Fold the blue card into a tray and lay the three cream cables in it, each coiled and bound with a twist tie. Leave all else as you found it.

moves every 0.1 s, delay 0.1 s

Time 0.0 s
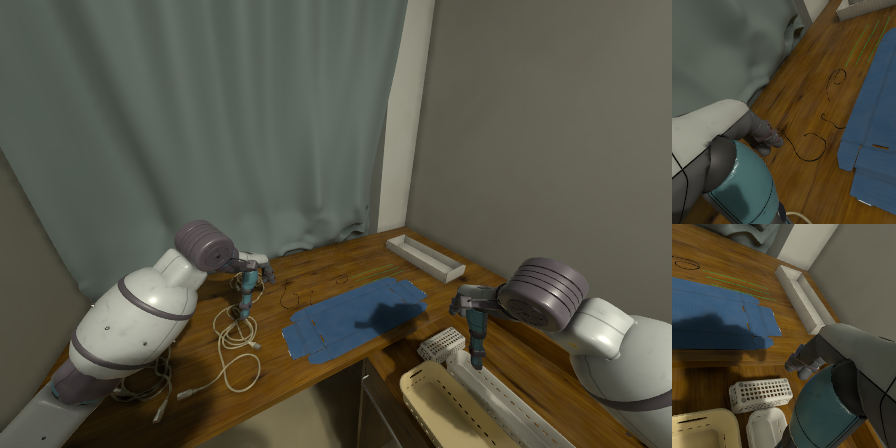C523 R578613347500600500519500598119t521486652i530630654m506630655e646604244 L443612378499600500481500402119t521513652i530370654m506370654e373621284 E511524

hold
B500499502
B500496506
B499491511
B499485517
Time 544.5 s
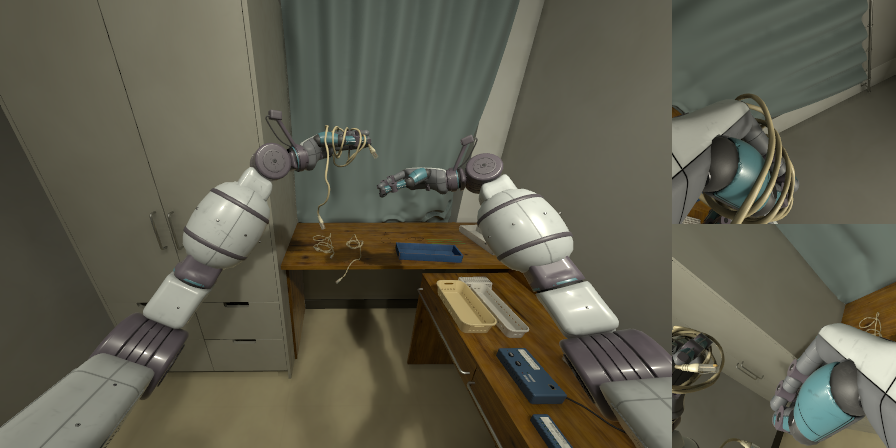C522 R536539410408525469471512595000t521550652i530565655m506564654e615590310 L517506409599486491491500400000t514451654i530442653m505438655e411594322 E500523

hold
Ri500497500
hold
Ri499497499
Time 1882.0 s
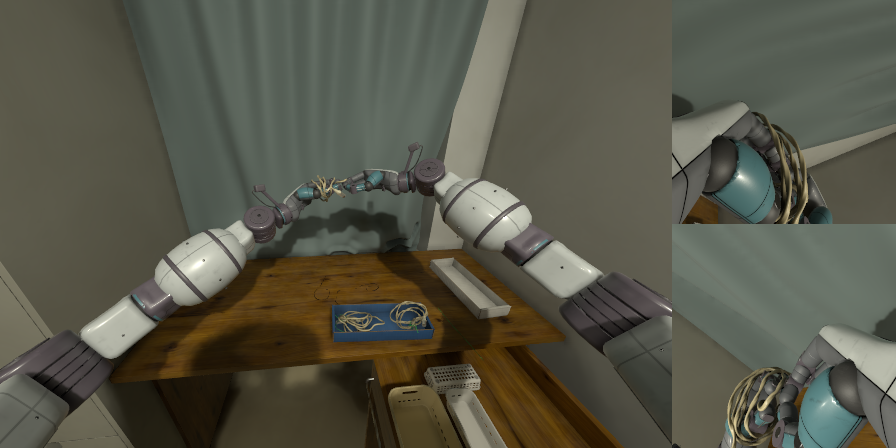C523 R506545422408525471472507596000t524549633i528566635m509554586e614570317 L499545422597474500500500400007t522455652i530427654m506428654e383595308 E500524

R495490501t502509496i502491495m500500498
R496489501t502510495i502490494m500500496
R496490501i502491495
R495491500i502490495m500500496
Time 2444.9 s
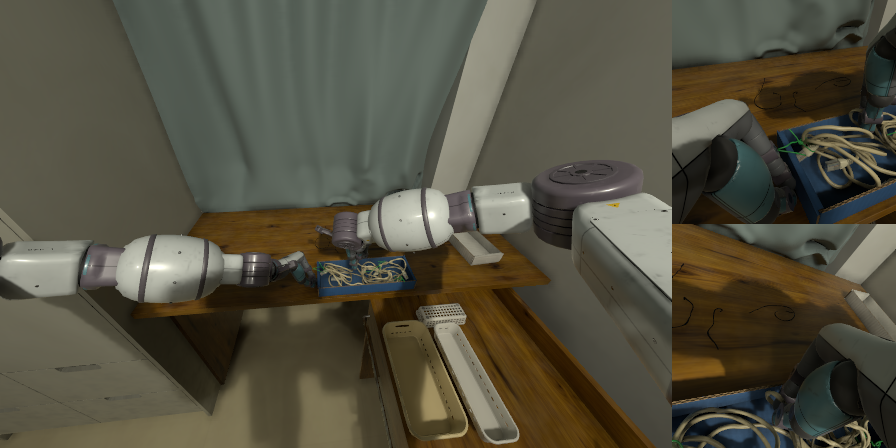C535 R518649398497600496558505582000t521551654i526565655m509554580e597546328 L478655381550587500501500400000t521455652i527438654m509446586e362557302 E500536

R500501500500499500500m500501499
R500502499500493500500
R501503498500487500500
R501502498500484500500
R500502498500484500500
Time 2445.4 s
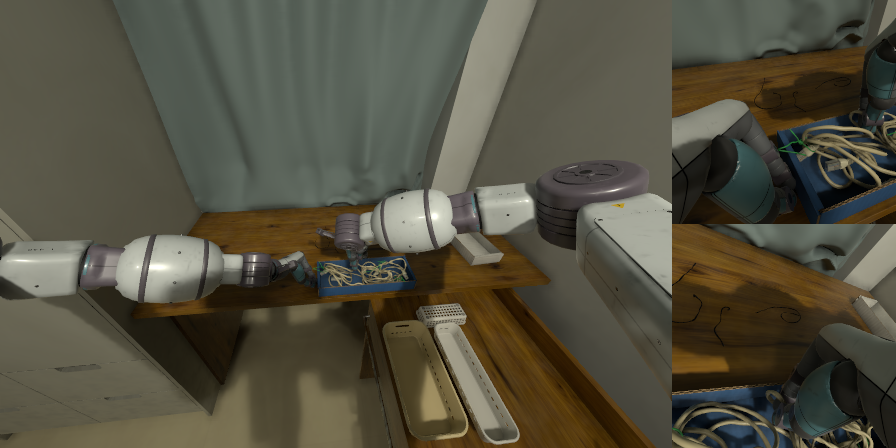C535 R518650397498600496550505587000t521551654i526565655m509556578e600546327 L478655381550587500501500400000t520455652i527438654m509446586e362557302 E500536

R500502498500484501500
R501503498500484501500
R501503499500484501500
R501503499500484500500
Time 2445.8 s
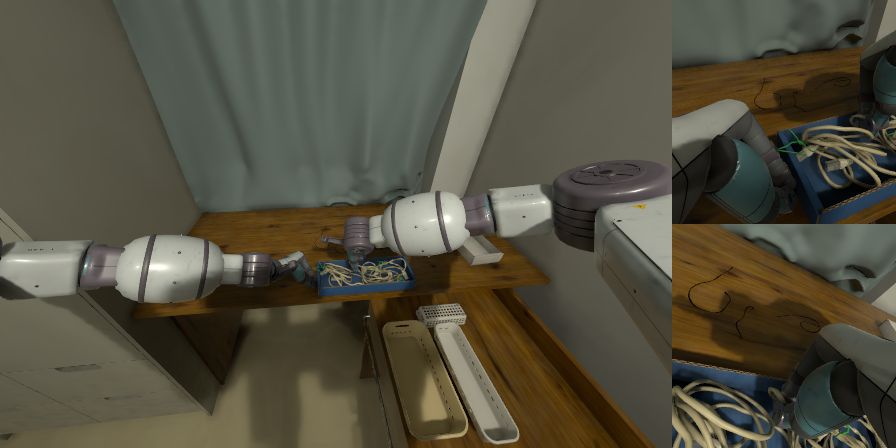C535 R519651396499600495528505596000t521551654i526565655m509556578e604545325 L478655381550587500501500400000t520455652i527438654m509446586e362557302 E500536

R501503498500484500500
R500503498500484501500
R500503498500484501500
R501503498500484501500
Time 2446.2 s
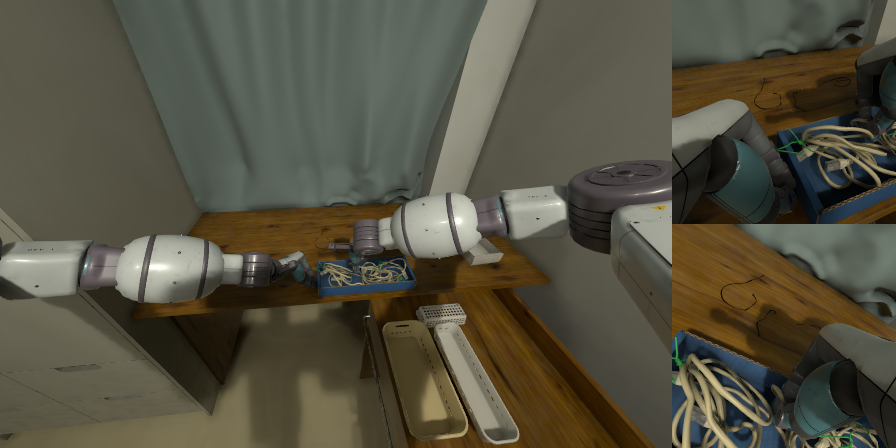C535 R519652396500600495505505600000t521551654i526565655m509556578e609544323 L478655381550587500501500400000t520455652i527438654m509446586e362557302 E500536

R501503498500484501500e507495496
R501504498500484501500
R500503498500484500500
R501503498500485500500
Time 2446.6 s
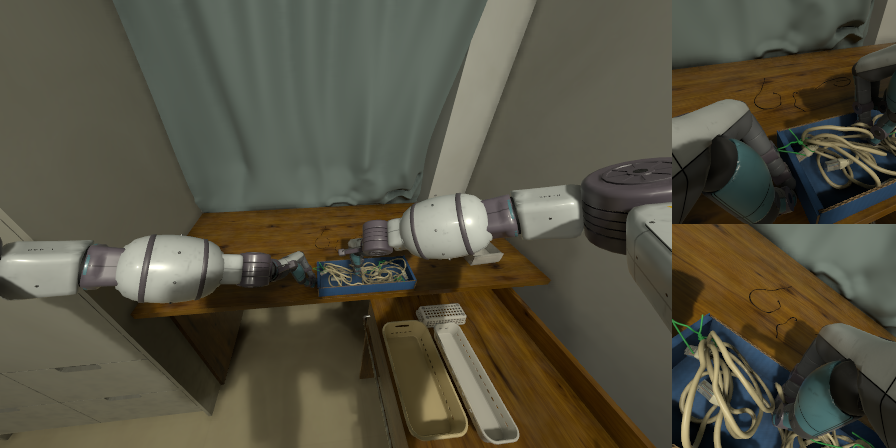C535 R519653395501600495484505599000t521551654i526565655m509556578e612543321 L478655381550587500501500400000t520455652i527438654m509446586e362557302 E500536

R500501500500491501500
R501501500
hold
R500500500
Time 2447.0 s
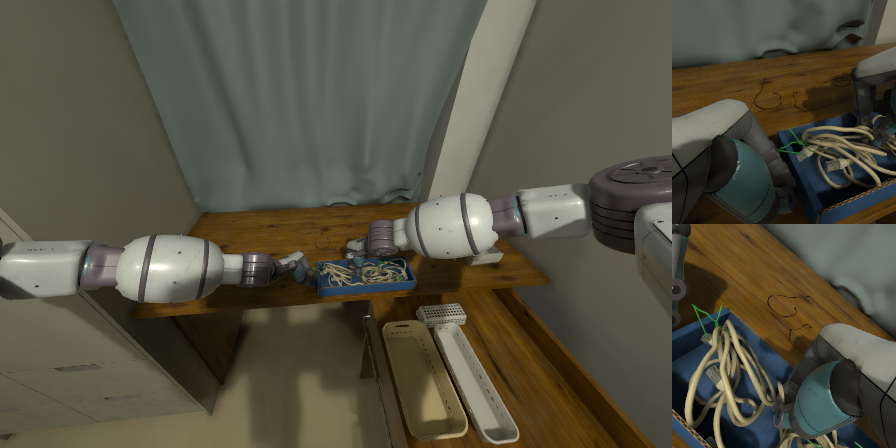C535 R519654395501600496468505595000t521551654i526565655m509556578e613542320 L478655381550587500501500400000t520455652i527438654m509446586e362557302 E500536

hold
hold
hold
R499501500
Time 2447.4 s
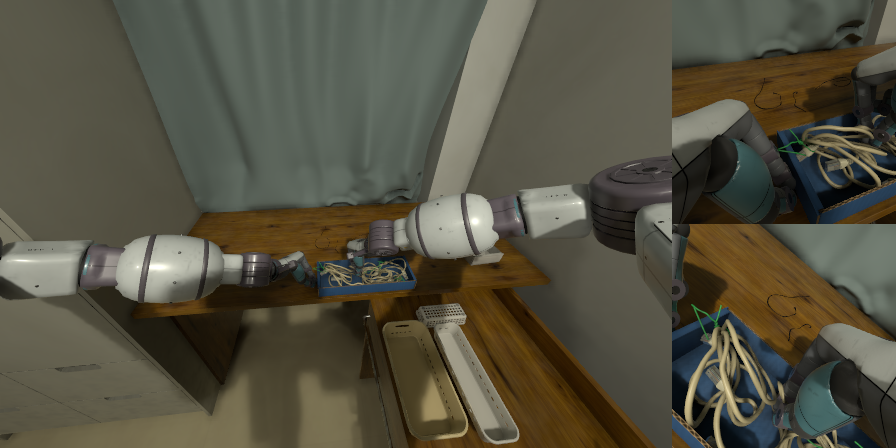C535 R519654395501600496468505595000t521551654i526565655m509556578e613542320 L478655381550587500501500400000t520455652i527438654m509446586e362557302 E500536

hold
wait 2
Rt501516494
Rt501507497i500493497m500499504 Lt500498499
Rt500493499i498507499m500500507
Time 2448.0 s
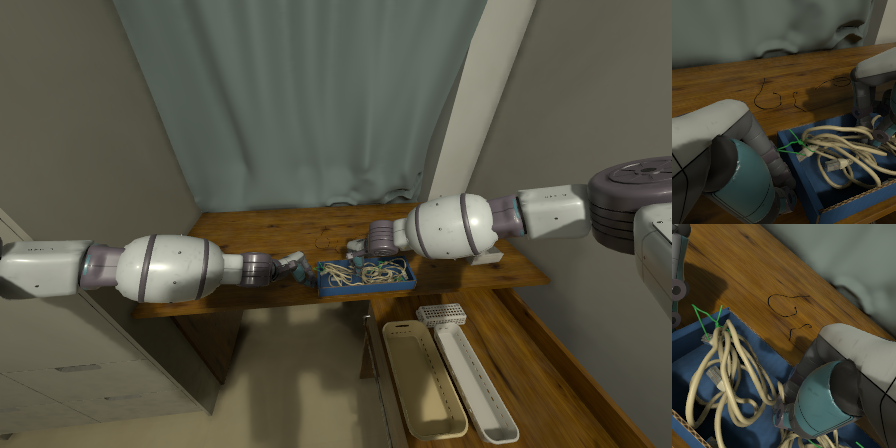C535 R519654395501600496468505595000t521551654i526565655m509556578e613542321 L478655381550587500501500400000t520455652i527438654m509446586e362557302 E500536

Rt500484500i497515500m500499513
Ri497518500m500498510
Rm500500507
Rt500495500i498508500m500500503
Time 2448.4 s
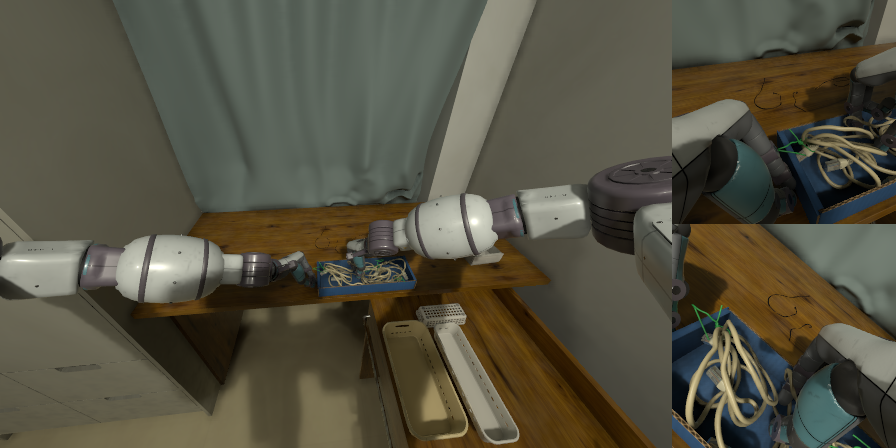C535 R519654395501600496468505595006t521539653i524577655m509554590e613542321 L478655381550587500501500400000t520455652i527439654m509446586e362557302 E500536

Ri499505500
Rt500497500 Lt500497500
Rt500497500
Rt500497500i500502500
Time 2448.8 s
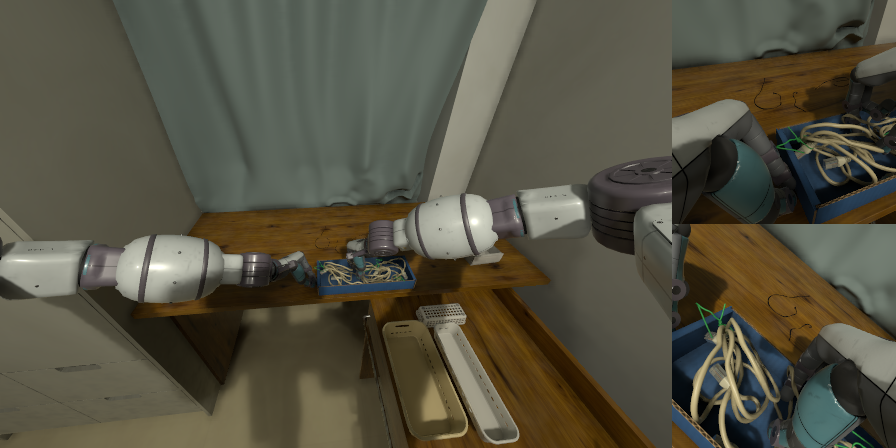C535 R519654395501600496468505595012t521536653i523583655m509554593e613542321 L478655381550587500501500400000t520455652i527439654m509446586e362557302 E500536

R501500500t500501500i500501500
Rt500506499i500496499m500500497
Ri500495499m500499496
Rt500505499
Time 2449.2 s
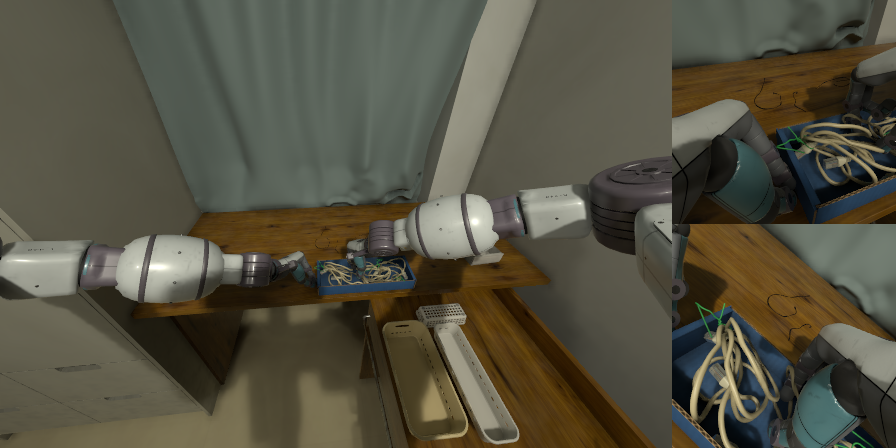C535 R519654394501600496468505595009t522538653i523581654m509554592e613542320 L478655381550587500501500400000t520455653i527439654m509446586e362557302 E500536

R500499500i500497500m500500496
Rt500502500m500500496
Rt500501500m500500496
Rm500500496
